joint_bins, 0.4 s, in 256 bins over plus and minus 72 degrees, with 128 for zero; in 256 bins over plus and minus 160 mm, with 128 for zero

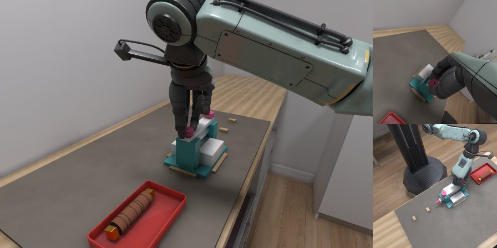R joints -13 37 71 -39 -105 80, 721 16 126, 0 0 -100, 19 -98 0, 20, tips 22 36 148, 31 73 149, 8 78 149, -13 52 67. Torso joints 691. Camera 522 415 334, 41 -82 -41, -89 -46 2

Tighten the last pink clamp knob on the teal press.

128 125 134 129 131 119 52 128 122 128 129 130 128 128 132 129 128 128 128 128
